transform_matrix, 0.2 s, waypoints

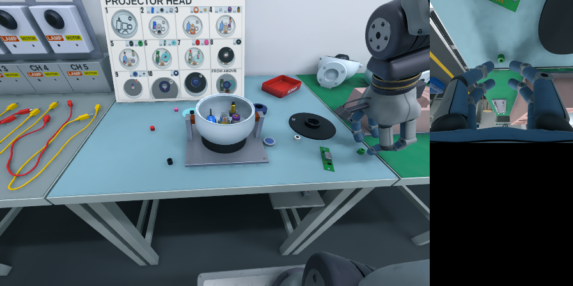R 588 -211 799, -1 -39 -92, 100 -2 -1, 25, tips 18 -20 147, 18 22 147, -18 20 147, -18 -20 147. Base. Head -4 43. Camera 317 184 1071, 73 -5 -68, -7 -100 0
matrix: 0.013 1.000 -0.011 0.588 0.919 -0.016 -0.394 -0.211 -0.395 -0.006 -0.919 0.799; gripper: 0.025; thumb: 0.018 -0.020 0.147; index: 0.018 0.022 0.147; middle: -0.018 0.020 0.147; ring: -0.018 -0.020 0.147
base: 0.000 0.000 0.000
head: -0.068 0.752

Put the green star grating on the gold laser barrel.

matrix: 0.012 1.000 -0.010 0.588 0.919 -0.015 -0.395 -0.211 -0.395 -0.005 -0.919 0.785; gripper: 0.016; thumb: 0.019 -0.016 0.146; index: 0.018 0.015 0.145; middle: -0.018 0.015 0.146; ring: -0.018 -0.015 0.146
head: -0.070 0.752
